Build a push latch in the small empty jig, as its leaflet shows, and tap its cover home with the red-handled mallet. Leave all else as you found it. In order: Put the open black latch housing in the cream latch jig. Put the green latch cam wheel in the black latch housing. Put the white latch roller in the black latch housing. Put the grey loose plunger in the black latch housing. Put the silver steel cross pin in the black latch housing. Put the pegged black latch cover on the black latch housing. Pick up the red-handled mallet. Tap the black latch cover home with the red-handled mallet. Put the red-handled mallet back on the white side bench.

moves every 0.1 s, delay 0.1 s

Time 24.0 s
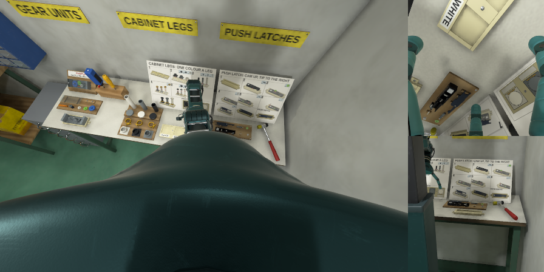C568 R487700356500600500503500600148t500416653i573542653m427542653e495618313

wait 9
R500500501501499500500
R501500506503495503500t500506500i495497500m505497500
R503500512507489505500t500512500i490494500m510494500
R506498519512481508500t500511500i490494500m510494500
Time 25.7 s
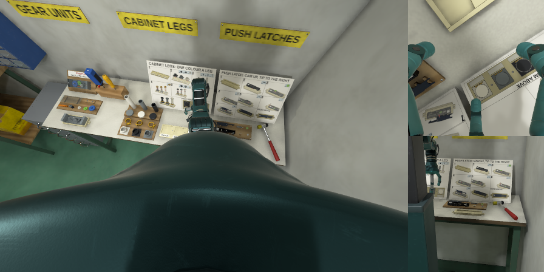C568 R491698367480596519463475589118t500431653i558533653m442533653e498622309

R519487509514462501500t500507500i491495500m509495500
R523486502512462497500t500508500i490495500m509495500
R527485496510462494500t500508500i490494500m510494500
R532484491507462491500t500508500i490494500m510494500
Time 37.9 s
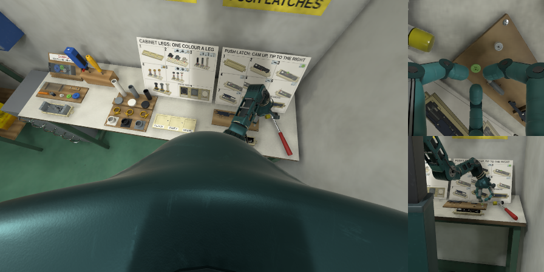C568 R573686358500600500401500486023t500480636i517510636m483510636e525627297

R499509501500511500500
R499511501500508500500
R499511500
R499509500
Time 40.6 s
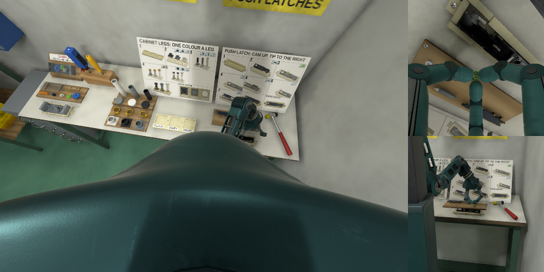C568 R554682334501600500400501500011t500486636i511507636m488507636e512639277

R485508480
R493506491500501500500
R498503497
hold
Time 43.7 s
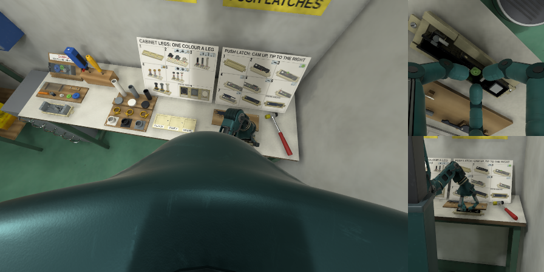C568 R549688327500600500400500501022t500480636i516509636m483510636e507643266

R526482521t500507496i491495494m509495494
R539487531499499500500t500510494i487492491m513492491
R544494535499498500500t500499501i500500501m499500501
R542500533500498500500t500496504i506503505m494503505
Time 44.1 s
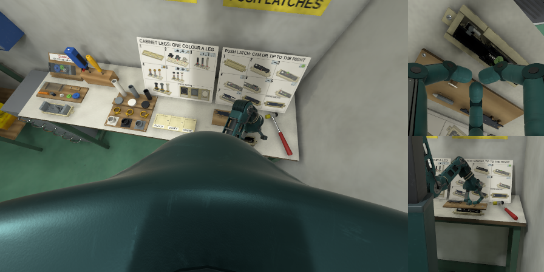C568 R559682335500600500400500501007t500487632i509505631m491505631e513639277

R531506525
R520509516
R509508507
hold
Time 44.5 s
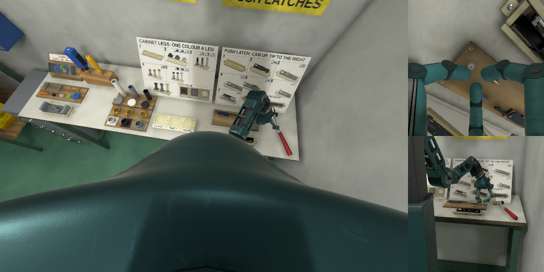C568 R572684345499600499400499499017t500483636i514508636m485508636e522633288

hold
hold
R500501501500495500500
R500502501500490500500
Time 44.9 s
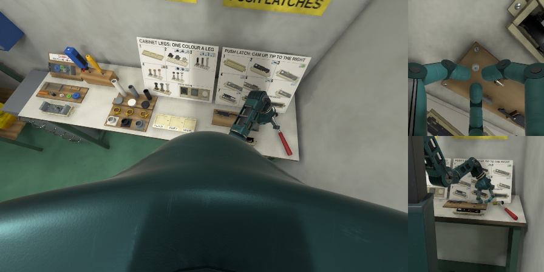C568 R573685346500600500400500499018t500483636i515509636m485509636e522633289

R499505500500488500500
R499509500500489500500
R500511500500493500500
R500511500501497500500
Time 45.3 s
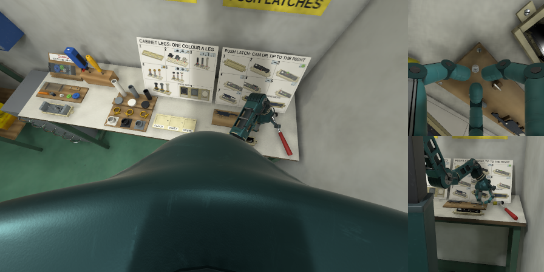C568 R573687346500600499401500484018t500483636i515509636m485509636e522634287

R499510500
R500507500
R500504500
hold
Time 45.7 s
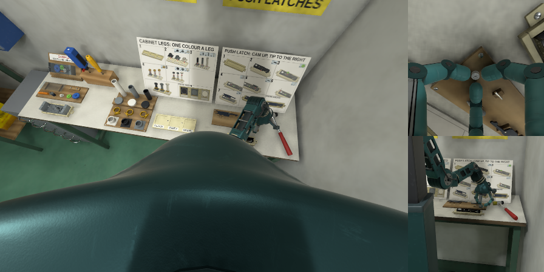C568 R573691346500600500402500481018t500483636i515509636m485509636e522634286

hold
hold
Rt500505500i496498500m504498500
hold
Rt500505500i496498500m504498500
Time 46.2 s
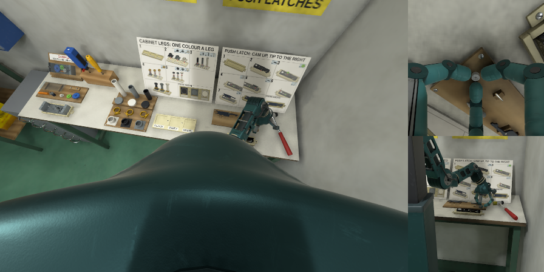C568 R573691346500600500402500482014t500485637i513508636m486508636e522634286

Rt500505500i496498500m504498500
Rt500504500i496498500m504498500
Rt500500499i499500499m501500499
Rt500501498i497498497m503498497
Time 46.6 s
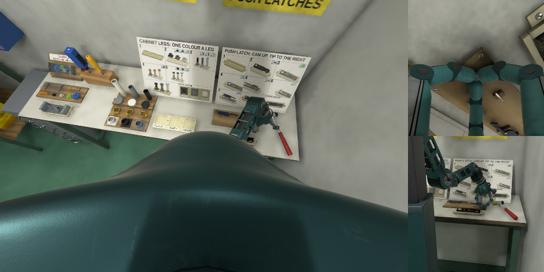C568 R573691346500600500402500482007t500489637i510506637m489506637e522634286

hold
R498496500t500503499
R496489498i497498499m503498499
R488483492t500502499
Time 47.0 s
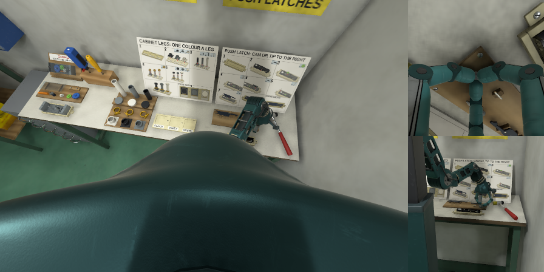C568 R572690346500600500402500482006t500489636i510506636m490506636e521634286

R476481485
R464483478
R456487472
R454493471
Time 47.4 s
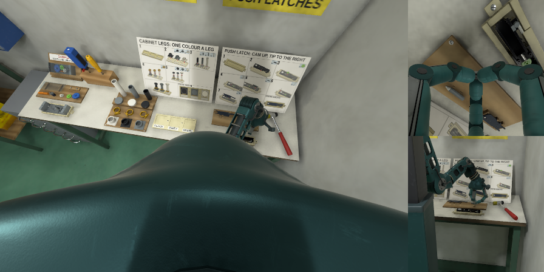C568 R561683339500600501402501482006t500489636i510506636m490506636e516638279

R458499473
R467504479
R477508486
R487507492
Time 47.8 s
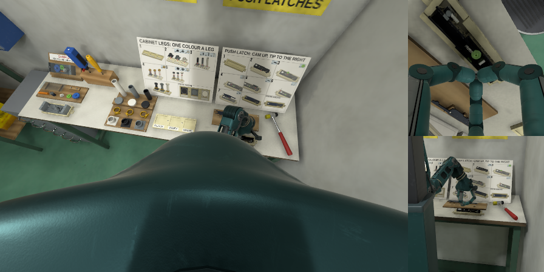C568 R545682329501600501402501482006t500489636i510506636m490506636e507643266

R495504497
R499501500
hold
hold
R500504500
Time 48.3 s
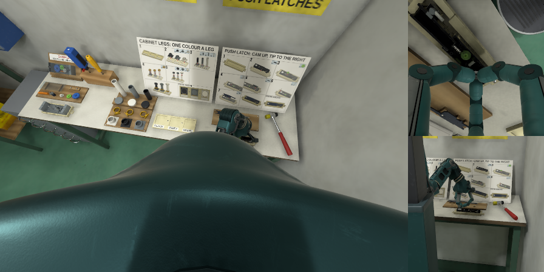C568 R543684327500600500402500482006t500489636i510506636m490506636e505643264

R500507500
R500508500
R500507500
R500506500
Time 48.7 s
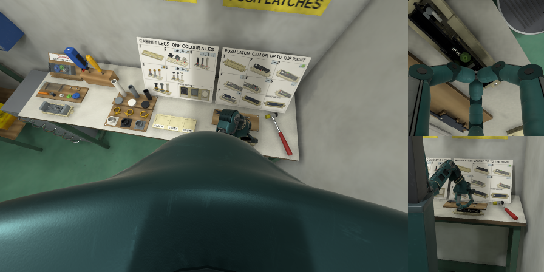C568 R543686328500600500402500482006t500489636i510506636m490506636e505643263

R500504500
hold
hold
Rt500501499i498499498m502499498
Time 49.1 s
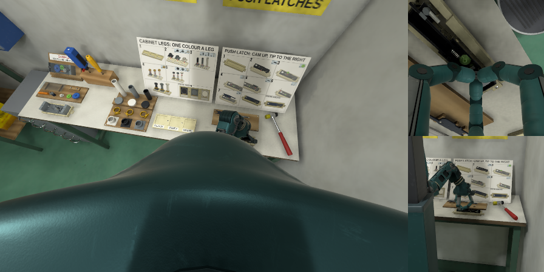C568 R543688328500600500402500482006t500489636i510506636m490506636e505643263

Ri499499500m501499500
Rt500499500i501500500m499500500
Rt500498500i501501500m499501500
Rt500497500i502501500m498501500
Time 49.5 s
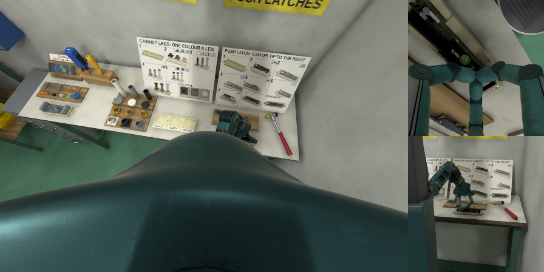C568 R543688328500600500402500482006t500489636i510506636m490506637e505643263

Rt500497500i503502500m497502500
Rt500496500i504502500m496502500
hold
hold
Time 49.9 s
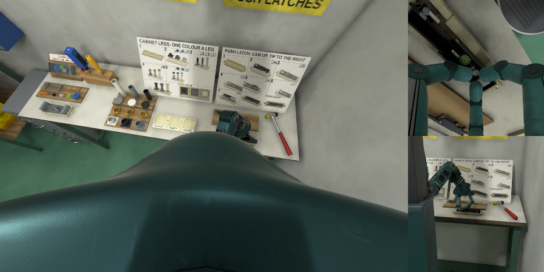C568 R543688328500600500402500482012t500486636i512507636m488507636e505643263

hold
Rm499501500
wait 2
R503493505t500497500i503502500m497502500
R506486511
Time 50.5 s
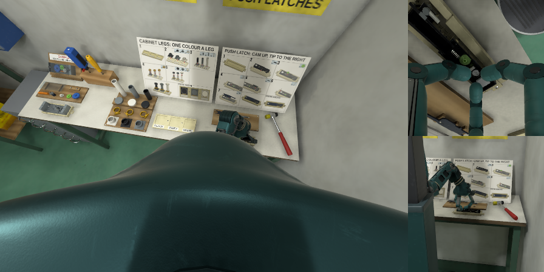C568 R543688328500600500402500482017t500484636i514508636m485509636e505643263

R513484524500498500500m498501500
R519488536499495500500
R525492546500493500500
R527496550500492500500
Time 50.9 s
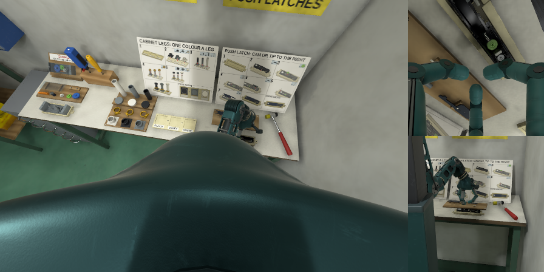C568 R549682339500600499403500477023t500481636i517510636m483510636e509641273

R525500547500492500500
R521504540501493500500
R515508528501495499500
R510509517
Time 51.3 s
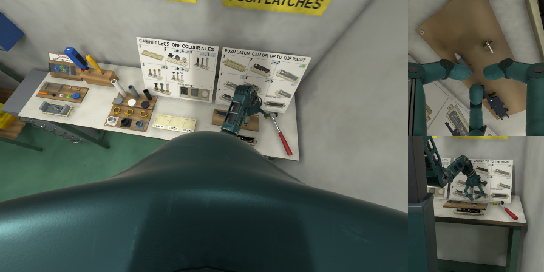C568 R559683357499600499406499467023t500481636i517510636m483510636e517633290

R504506508
R501502503501500500500
hold
hold
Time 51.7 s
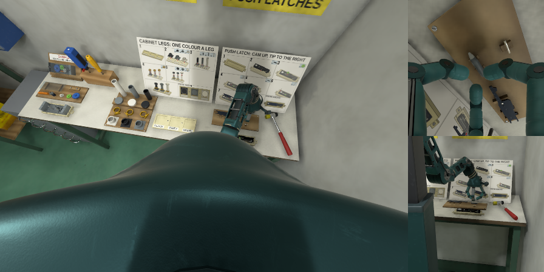C568 R561685361500600499406500466023t500481636i517510636m483510636e519631294

R499506500500499500500
R499511500
R499513500
R499512501
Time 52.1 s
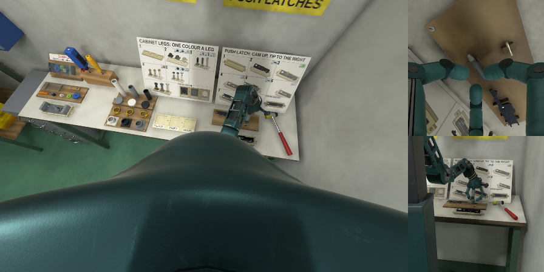C568 R560688361500600499406500465023t500481636i517510636m483510636e519631294

R499509501
R500506500
R500503500
hold
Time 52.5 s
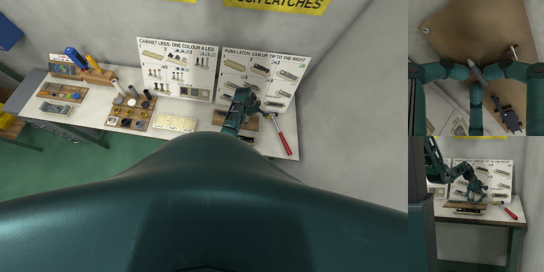C568 R560691361500600500406500465023t500481636i517510636m483510636e519631294

hold
Rt500505500i496498500m504498500
hold
Ri496498500m504498500
Rt500504501i501500500m504498501
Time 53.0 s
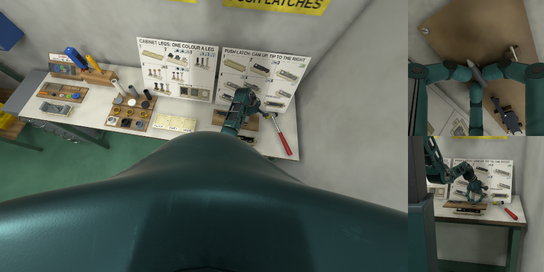C568 R560691361500600499406500465017t500485636i516509637m486508636e519631294

Rm504498500
Rt500504500m501500500
Rt500504500m499500499
Rt500504500
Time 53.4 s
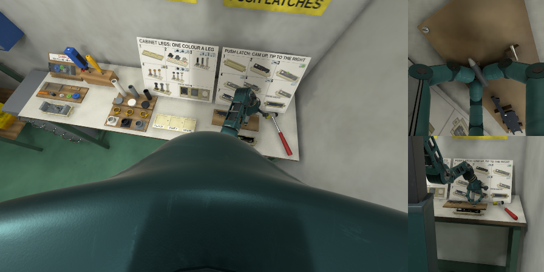C568 R560691361500600500406500465013t500489636i517510637m488507637e519631294

Rt500504501
Rt500504500
Rt500501499i496498498m503498499
hold
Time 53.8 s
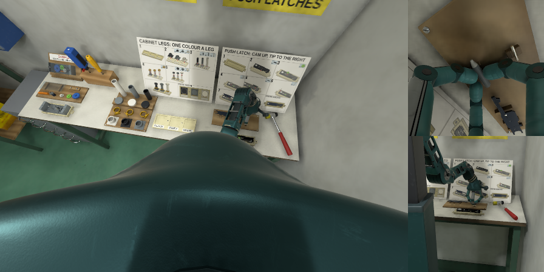C568 R560691361500600500406500465011t500494637i517510637m487508636e518631294

R500497497t500500499i495497498m504498499
R500490495
R500483486
R501480472t500502499i498499499
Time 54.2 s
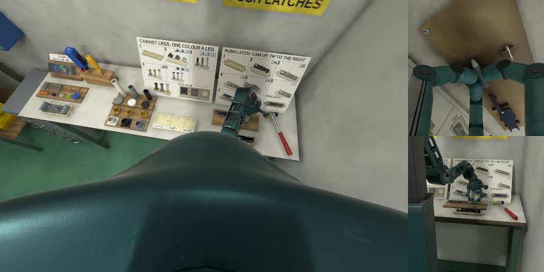C568 R560690360500600500406500465007t500493636i515508636m490506636e518631293

R501483458i497498499m501499499
R500486448500499500500t500503498i497498498m502499498
R500492445i496498498m502498498
R500498450m503498498
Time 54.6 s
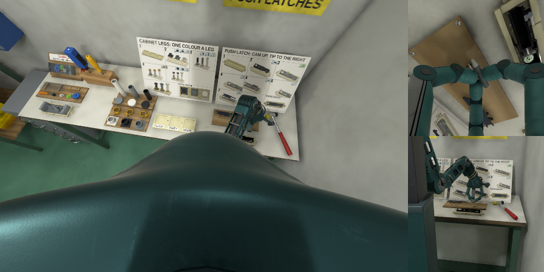C568 R560682344500600500407500465007t500493636i515508636m490506635e515638280

R501503461t500503497i495497497m503498498
R501507474
R500508486t500502498i497498498m500499499
R500505494
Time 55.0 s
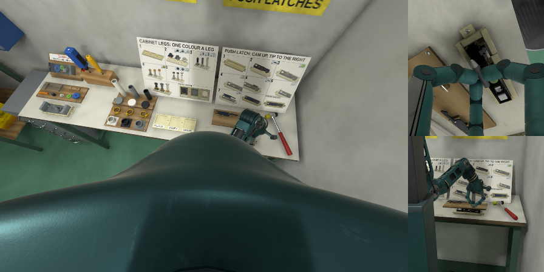C568 R561683327500600500407500464006t500493636i515508636m491505635e511642267

R500501498499500500500
hold
hold
R501502501500496502500
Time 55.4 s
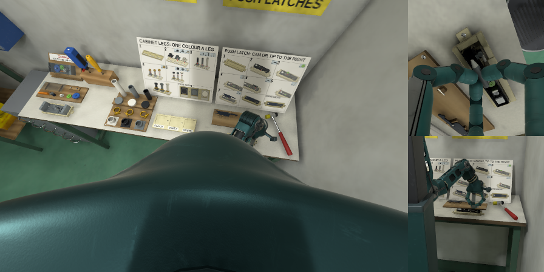C568 R561684326500600499407500464006t500493636i515509636m491505635e510642266

R501504501501493503500
R502507501
R501509500
R500508500
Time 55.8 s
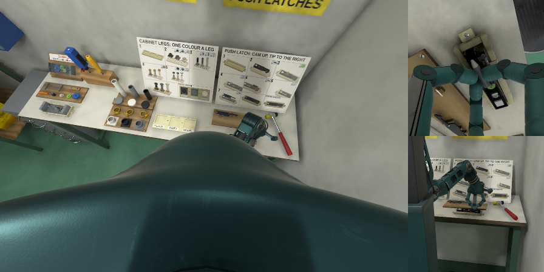C568 R561686326497600500409498458006t500493636i515509636m491505635e510642266

R500505500
hold
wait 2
Rt500501499i499499499m500499500
Rt500501500i499500500
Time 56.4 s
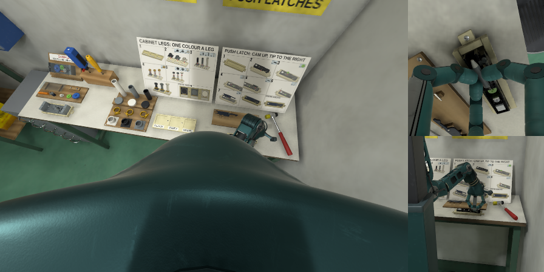C568 R561688326497600500409498459006t500493636i515509636m491505635e510642265

Rt500499500i501500500m499501500
Rt500498500i502501500m498501500
Rt500497500i502501500m497501500
Rt500496500i503502500m497502500
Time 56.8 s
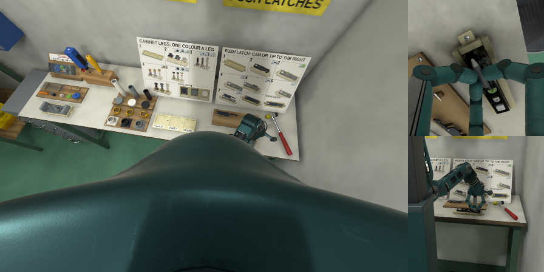C568 R561688326497600500409498459009t500492636i516509636m490506635e510642265

Rt500490500i504503500m495503501
Ri503502500
Ri501500500
Ri498499500
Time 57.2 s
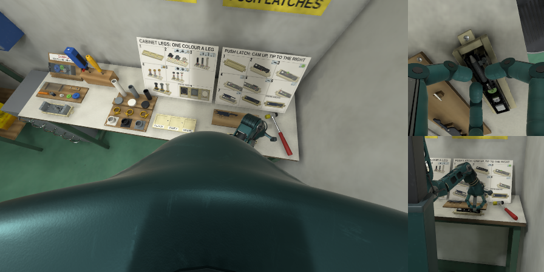C568 R561688326497600500409498459021t500484636i520511636m485508636e510642265

Ri497498500
hold
hold
R500492504500502500500t500505500i496498500m504498500
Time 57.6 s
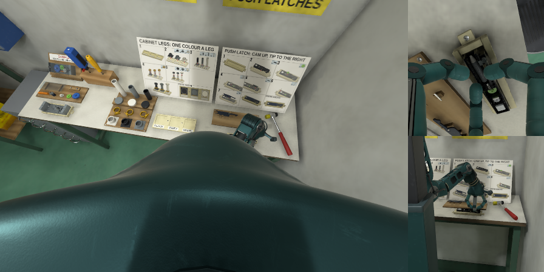C568 R561688326497600500409498459022t500481636i518510636m484509636e510642265

R499484510500506500500i496498500
R499483516499516500500i496498500
R499487519499526500500t500500499i498499499m502499499
R499492521499534499500t500504497i493496495m507496495
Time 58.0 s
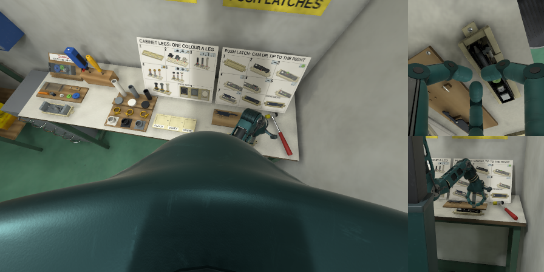C568 R561683330497600500405498469013t500486636i514508636m488507636e512641270

R499495521499537499500t500500499i499499499m501499499
R499497520499538499500t500504498i495497497m505497497
R499499519500537499500t500499502i502501503m497502503
R499501518500534499500t500501500i498499500m501499500
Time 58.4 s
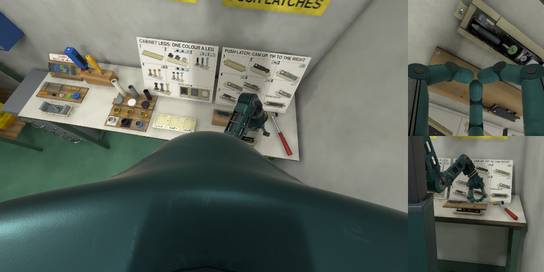C568 R560681338499600500402499519006t500488634i510506634m491505634e516637283

R499504516499530500500t500498503i502501503m497502503
R499506513499522500500
R499508510500514500500
R499506505500507500500
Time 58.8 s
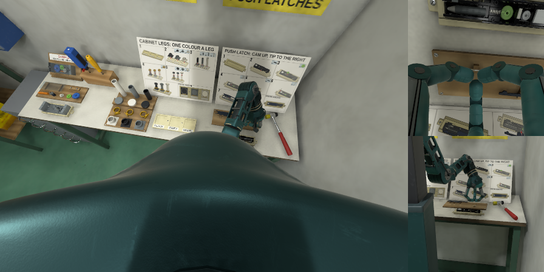C568 R560682345500600500419500558008t500487636i510506636m490506636e520630295

hold
hold
hold
R500505500
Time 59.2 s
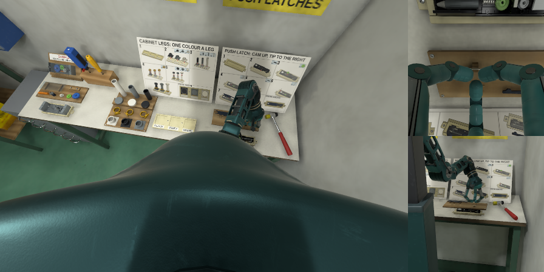C568 R560683346500600500423500563009t500487637i511506637m489506636e520629297

R500511501
R500513501
R500512500
R500509500
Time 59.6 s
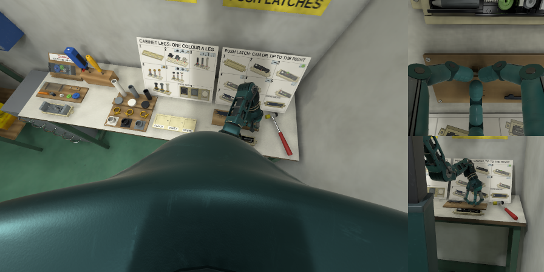C568 R560688346500600500422500563009t500487637i511506637m489506636e520628297

R500507500
hold
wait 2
Rt500506500i496497500m504498501
hold
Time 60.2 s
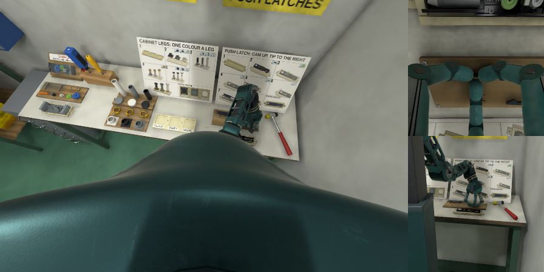C568 R560690346500600500422500563009t500487637i511506637m489506636e521628297

Rt500501500i495497500
Rt500502498i499499499m501500500
Rt500504497i497498497m502499498
Rt500504497
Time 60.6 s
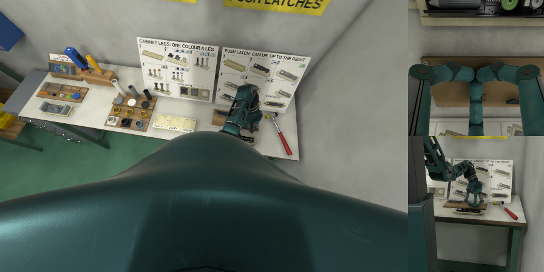C568 R560690347500600500423500563005t500488638i509505638m491505637e521628297

R498497499
R495489497
R488483492501495500500
R481482486500485500500
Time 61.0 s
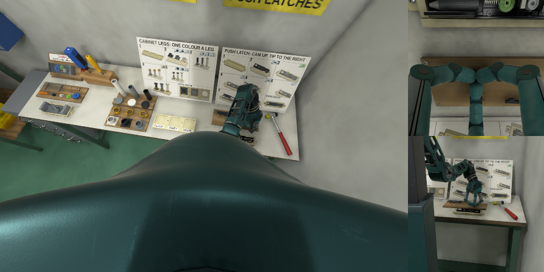C568 R559688346500600500422500563002t500491636i508505636m491505636e520629296

R478486482500475500500
R480490484500467500500
R483495486500463500500
R484498488500462500500
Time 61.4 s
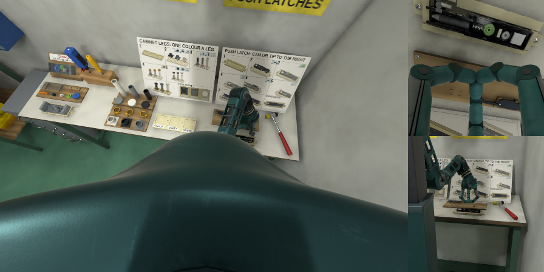C568 R552682340500600500409500542002t500491636i508505636m491505636e513637285

R485499488500462500500
R486499488500462500500
R486500489500462500500
R486501489500462500500
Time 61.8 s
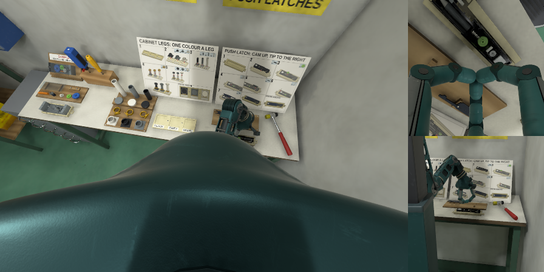C568 R545681335500600500402500481002t500491636i508505636m491505636e508641271

R487502490500464500500
R488503490500467500500
R490505492501474500500
R492508493501482500500
